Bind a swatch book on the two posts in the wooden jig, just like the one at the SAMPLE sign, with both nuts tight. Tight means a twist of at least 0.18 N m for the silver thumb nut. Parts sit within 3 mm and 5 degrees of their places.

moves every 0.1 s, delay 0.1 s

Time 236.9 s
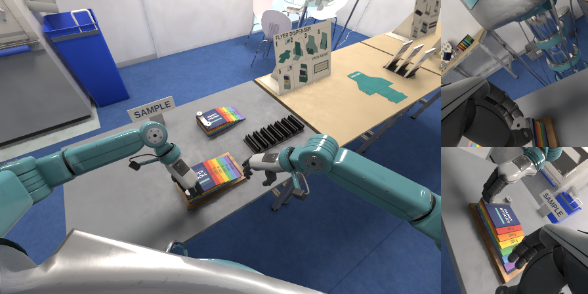C553 R525632315500600500415500552039t515520624i521574626m504574625e602583258 L471642310501600500420501560017t520468624i521436625m504438624e395585287

L500500501500515500500t492476490
L500499501500511500500
L500500500500500500500
L501500500500496500500
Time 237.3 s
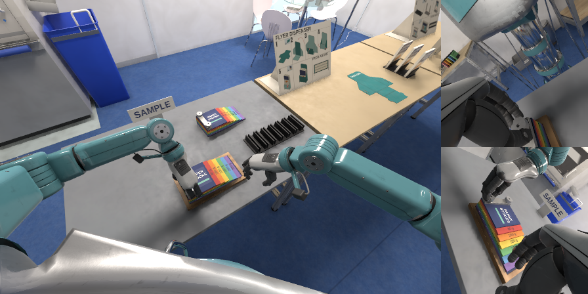C553 R525632315500600500415500552039t515520624i521574626m504574625e602583258 L470642310500600499431501573017t519468624i521436625m504437624e399585291

hold
hold
hold
L501500500501497500500t497479492i499517494
L502499501501494500500t496490497i500508498m500503499
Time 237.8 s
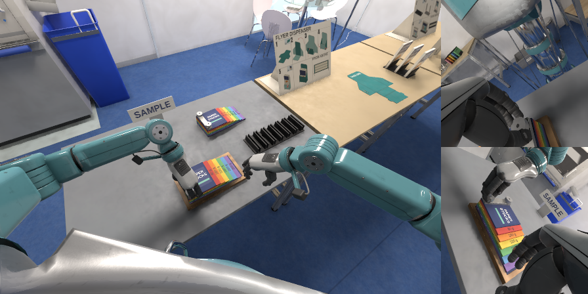C553 R525632315500600500415500552039t515520624i521574626m504574625e602583258 L470642310500600499429501570017t519468624i521436625m504437624e398585290

L502499501500492500500t500501500i500499500m500499500
L501500501500492500500
L501500501501494500500t500501500i500498500m500498500
L501500500500495500500t500501500i500498500m500498500
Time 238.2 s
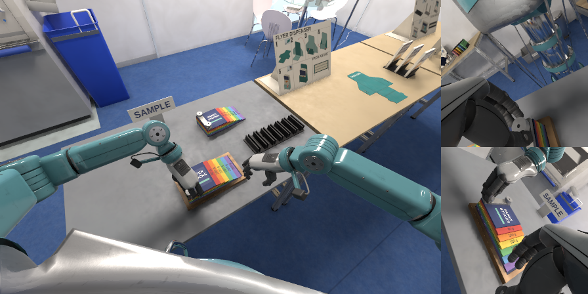C553 R525632315500600500415500552039t515520624i521574626m504574625e602583258 L471642310500600500422500562021t519471624i522435626m504436624e396585288

L500500500t499503500i500496500m500496500
L500500500500499500500t497505500i499495500m500496501
Lt496505500i499497500m500496501
Lt497503500
